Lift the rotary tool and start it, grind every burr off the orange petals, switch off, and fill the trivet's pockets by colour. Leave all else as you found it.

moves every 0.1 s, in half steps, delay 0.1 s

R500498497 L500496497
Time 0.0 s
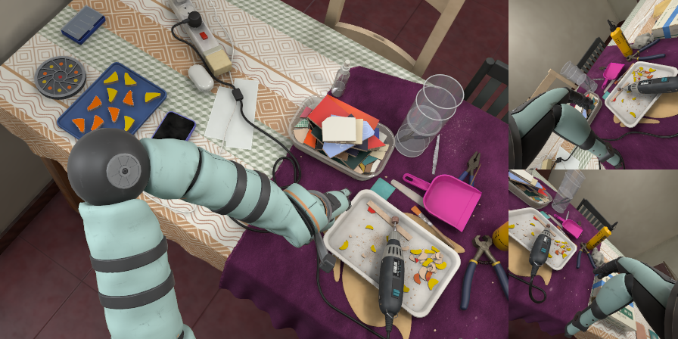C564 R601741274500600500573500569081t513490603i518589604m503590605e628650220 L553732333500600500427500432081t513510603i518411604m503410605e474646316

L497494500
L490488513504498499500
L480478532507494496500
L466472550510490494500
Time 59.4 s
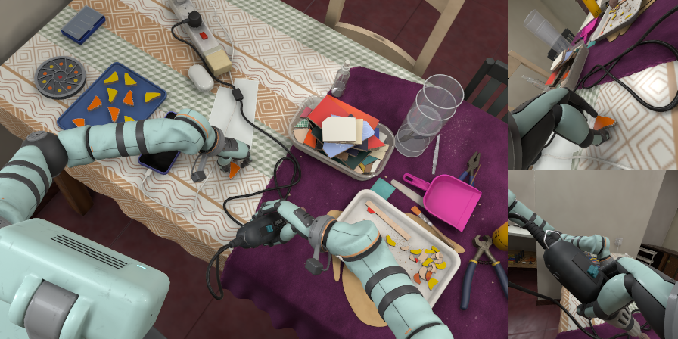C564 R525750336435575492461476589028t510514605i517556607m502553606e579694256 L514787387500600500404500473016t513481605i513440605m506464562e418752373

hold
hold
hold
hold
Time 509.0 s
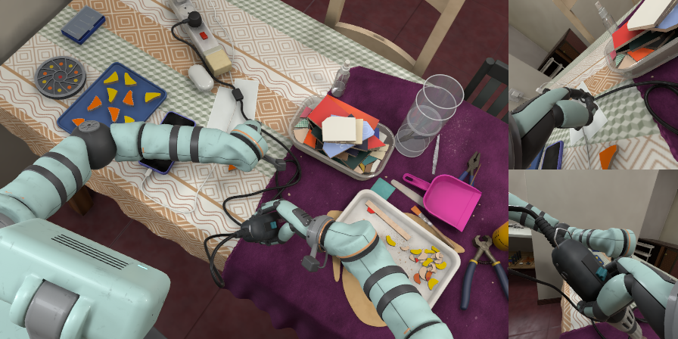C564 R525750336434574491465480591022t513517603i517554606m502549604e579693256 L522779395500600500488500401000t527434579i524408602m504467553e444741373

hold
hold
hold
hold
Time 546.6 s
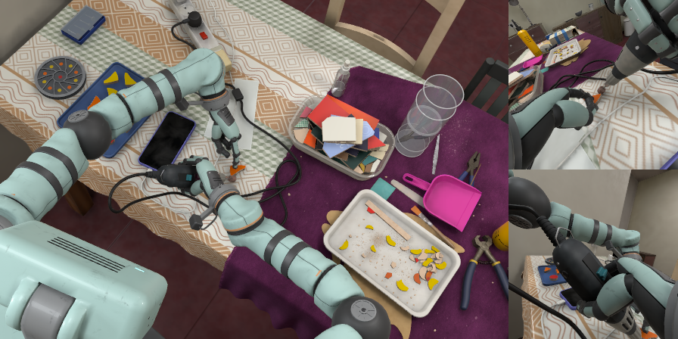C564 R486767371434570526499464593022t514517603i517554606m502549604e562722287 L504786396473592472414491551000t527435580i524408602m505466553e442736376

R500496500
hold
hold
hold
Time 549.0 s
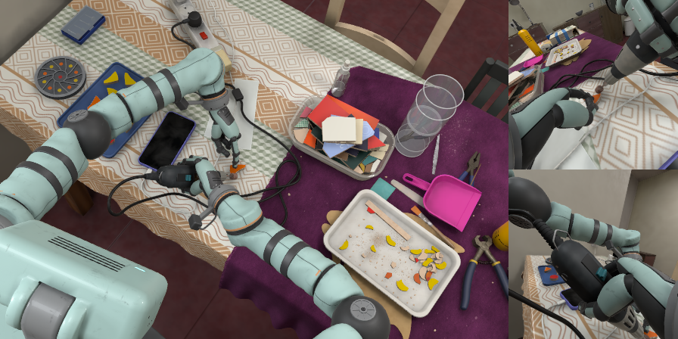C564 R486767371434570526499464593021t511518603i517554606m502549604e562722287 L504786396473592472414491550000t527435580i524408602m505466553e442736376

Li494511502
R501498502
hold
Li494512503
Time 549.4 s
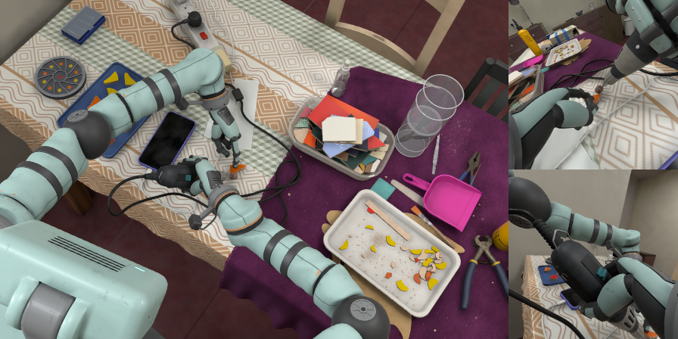C564 R486767371434570526499464593021t511518603i517554606m502549604e561722287 L504786396473592472414490550000t527435580i524408602m505466553e442736376

Li494513503
hold
hold
hold
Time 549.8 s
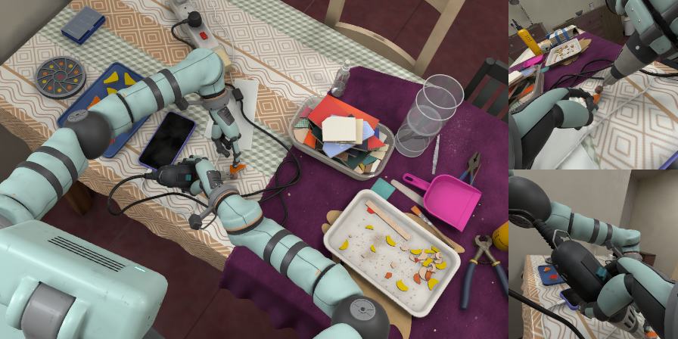C564 R486767371434570526499464593021t511518603i517554606m502549604e561722287 L504786396473592472414490550000t527435580i524408601m505466553e442736376

Li494513504
R502496499
R500496497500498500500
R500496497500496500500 Li494512504
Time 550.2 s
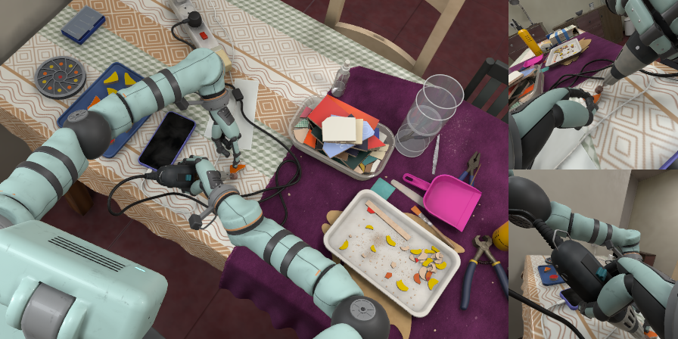C564 R486767371434570526499464593021t511518603i517554606m502549604e562722287 L504786396473592472414490550000t527435580i524408602m505466553e442736376

R502496496
R503498497499498498500
R500498497500496500500
R500496497500496500500 Li495511503
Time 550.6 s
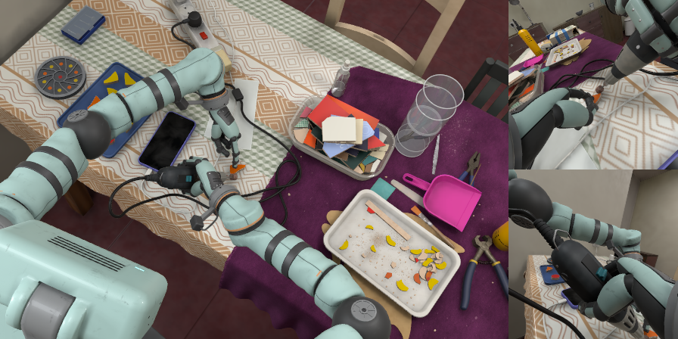C564 R486768371433570524497465594021t511518603i517554606m502549604e562722286 L504786396473592472414490550000t527435580i524408602m505466553e442736376

R502496496
R502496496500498500500
hold
R502496499500498500500
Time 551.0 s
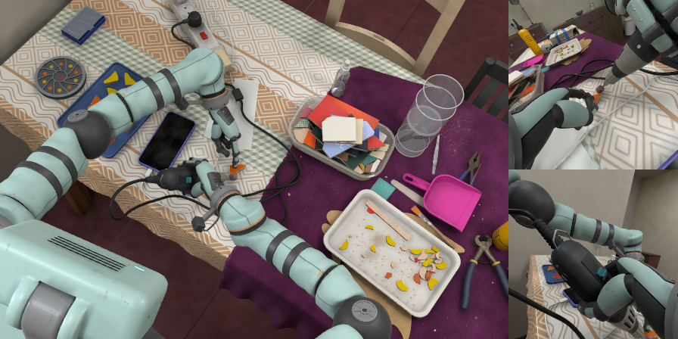C564 R486768370433570523495464593021t511518603i517554606m502549604e562722286 L504786396473592472414490550000t527435580i524408602m505466553e442736376

Li494511503
hold
hold
hold
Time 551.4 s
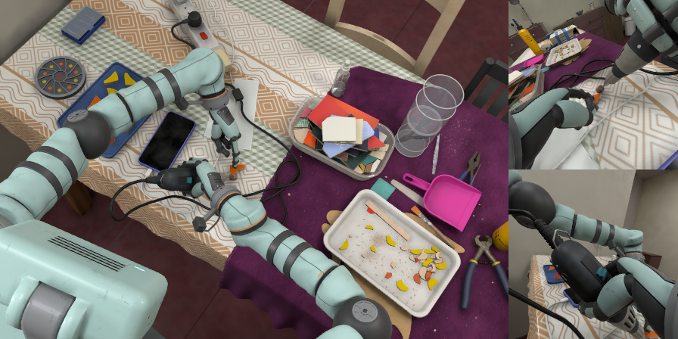C564 R486768370432570523494464593021t511518603i517554606m502549604e562722286 L504786396473592472414490550000t527435580i524408602m505466553e442736376

hold
hold
Li494511502
hold
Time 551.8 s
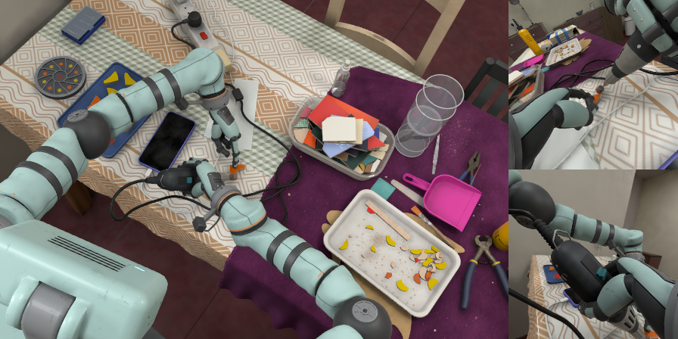C564 R486768370432570523494464593021t511518603i517554606m502549604e562722286 L504786396473592472414490550000t527435580i524408602m505466553e442736376

hold
hold
Li494512503
hold
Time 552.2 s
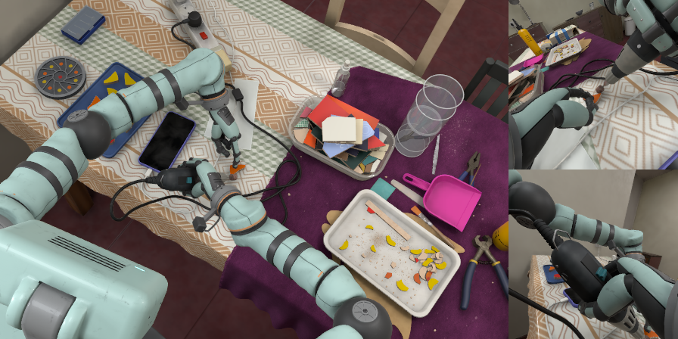C564 R486768370432570523494464593021t511518603i517554606m502549604e562722286 L504786396473592472414490550000t527435580i524408601m505466553e442736376

R501496502
hold
Li494512504
Li494513504
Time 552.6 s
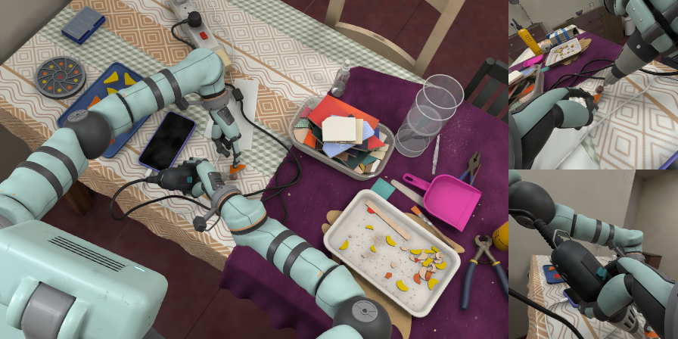C564 R486768370432570523494464593021t511518603i517554606m502549604e562722286 L504786396473592472414490550000t527435580i524408601m505466553e442736376

hold
Li494511504
hold
hold
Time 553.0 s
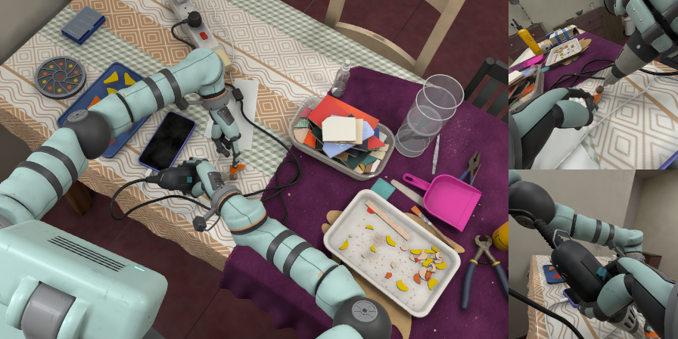C564 R486768370432570523494464593021t511518603i517554606m502549604e562722286 L504786396473592472414490550000t527435580i524408602m505466553e442736376

hold
Li493510503
hold
hold
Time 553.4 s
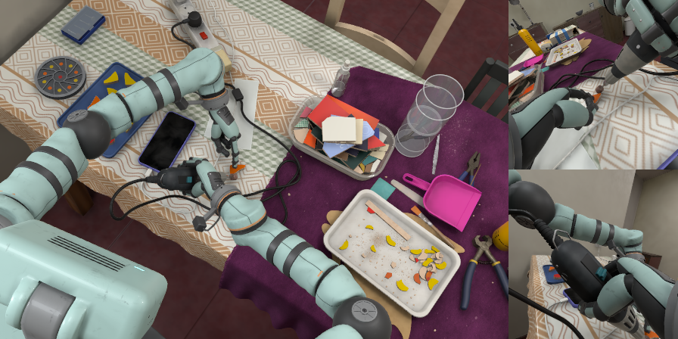C564 R486768370432570523494464593021t511518603i517554606m502549604e562722286 L504786396473592472414490550000t527435580i524408602m505466553e442736376

hold
R500498500
Li493510502
R499496498500502500500
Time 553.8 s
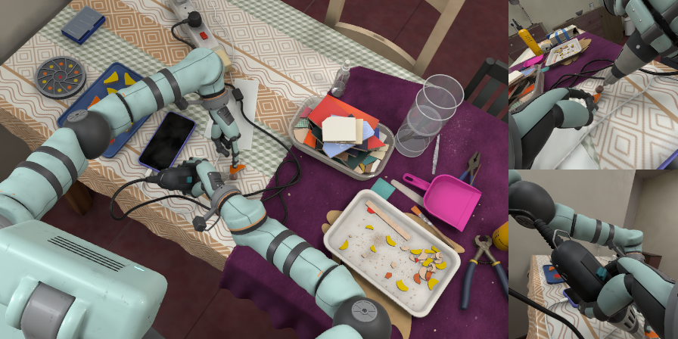C564 R486768370432570523494464593021t511518603i517554606m502549604e562722286 L504786396473592472414490550000t527435580i524407602m505466553e442736376

R499496498t502511498
Li493511503
hold
Rt503510498
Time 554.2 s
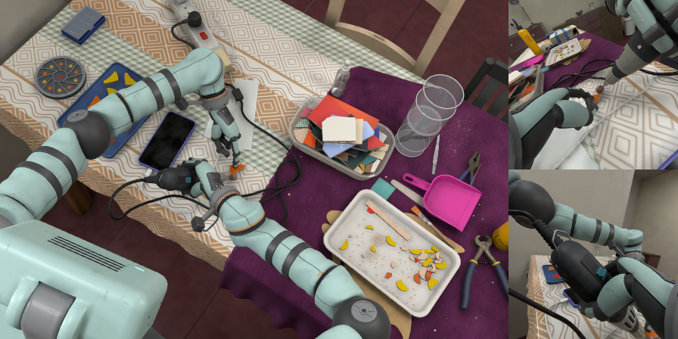C564 R486768370433570523495464593021t511518603i517554606m502549604e562723286 L504786396473592472414490550000t527435580i524407602m505466553e442736376

hold
hold
Li493512503
hold
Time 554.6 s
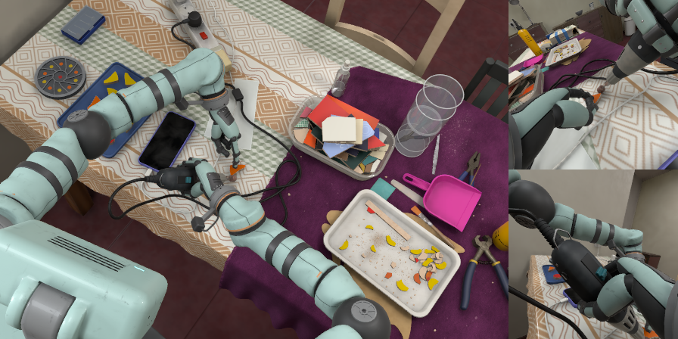C564 R486768370433570523495464593021t513518603i517554606m502549604e562723286 L504786396473592472414490550000t527435580i524407602m505466553e442736376

Rt501510498
hold
Rt500510498
hold
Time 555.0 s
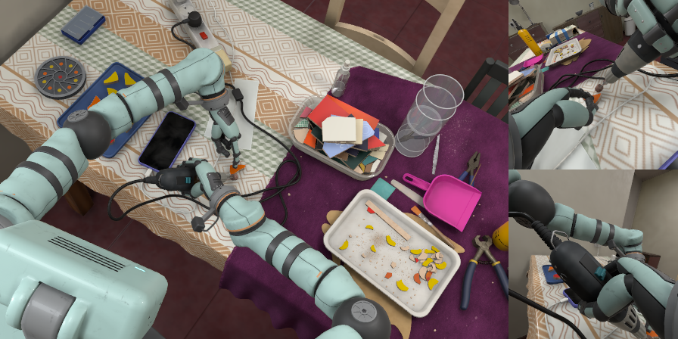C564 R486768370433570523495464593021t512518603i517554606m502549604e562723286 L504786396473592472414490550000t527435580i524408602m505466553e442736376

Li493512504
hold
hold
hold
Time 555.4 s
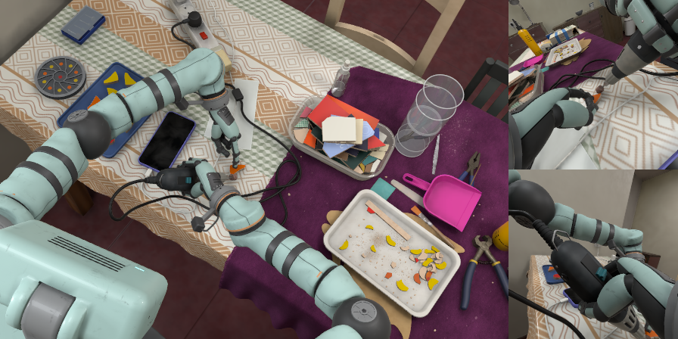C564 R486768370433570523495464593021t511518603i517554606m502549604e562723286 L504786396473592472414490550000t527435580i524407602m505466553e442736376

hold
hold
R501498502
Li493512503
